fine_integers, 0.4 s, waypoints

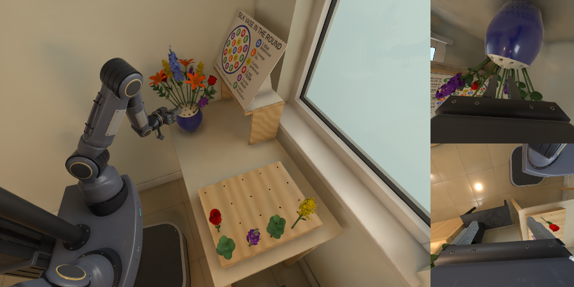R 282 -376 409, 0 0 -100, 0 100 0, 110. L 388 516 124, 70 65 -29, -71 67 -20, 21. Base. Camera 458 -298 806, 8 63 -77, 98 -20 -6
28224,-37618,40890,0,-31397,3,11000,38760,51615,12397,-8717,16693,3739,2053,0,0,0

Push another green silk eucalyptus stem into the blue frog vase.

28248,-37653,40881,1,-31398,-19,11000,44211,39315,10871,-4453,17924,1236,2053,-3,2,3
